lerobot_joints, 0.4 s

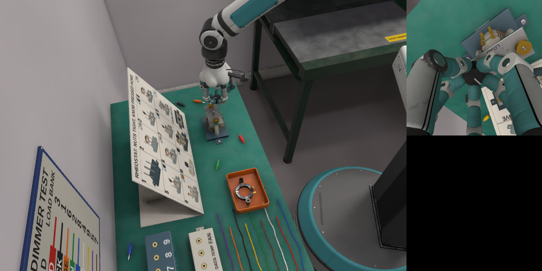R joints 3 51 80 0 49 -24, 692 -38 122, 0 -1 -100, 93 36 0, 21, tips 0 -19 145, 17 -6 146, 10 15 145, -11 15 146, -18 -6 146. Torso joints 753. Camera 555 717 884, 16 -60 -78, -98 -17 -7
{"j1.pos": 3.4, "j2.pos": 51.3, "j3.pos": 79.7, "j4.pos": -0.3, "j5.pos": 48.8, "j6.pos": -24.2, "grip.pos": 13, "thumb_x.pos": 0.0, "thumb_y.pos": -18.8, "thumb_z.pos": 145.3, "index_x.pos": 17.3, "index_y.pos": -5.6, "index_z.pos": 146.0, "middle_x.pos": 10.5, "middle_y.pos": 14.8, "middle_z.pos": 145.4, "ring_x.pos": -10.8, "ring_y.pos": 15.0, "ring_z.pos": 145.6, "little_x.pos": -18.1, "little_y.pos": -5.9, "little_z.pos": 145.6, "t1.pos": 753.3}

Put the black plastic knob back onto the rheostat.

{"j1.pos": 0.1, "j2.pos": 52.3, "j3.pos": 77.8, "j4.pos": 0.2, "j5.pos": 49.5, "j6.pos": -21.7, "grip.pos": 4, "thumb_x.pos": 0.0, "thumb_y.pos": 4.2, "thumb_z.pos": 129.4, "index_x.pos": -16.2, "index_y.pos": 4.8, "index_z.pos": 119.8, "middle_x.pos": -8.4, "middle_y.pos": -12.3, "middle_z.pos": 120.7, "ring_x.pos": 7.6, "ring_y.pos": -13.7, "ring_z.pos": 120.6, "little_x.pos": 13.8, "little_y.pos": 3.6, "little_z.pos": 121.5, "t1.pos": 753.3}
